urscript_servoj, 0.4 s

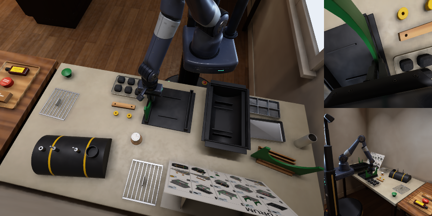R joints 45 48 103 0 30 -35, 333 -274 810, -1 1 -100, -18 -98 -1, 8. Torso joints 521. Base. Camera 818 -218 1630, -47 0 -88, -3 100 1
servoj([0.7888, 0.8409, 1.7905, 0.0027, 0.5203, -0.6151])
rq_move(237)
set_torso([0.521])
set_base([0.000, 0.000, 0.0000])

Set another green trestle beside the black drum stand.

servoj([0.7885, 0.8449, 1.7884, 0.0030, 0.5187, -0.6141])
rq_move(195)
set_base([0.000, 0.000, 0.0001])
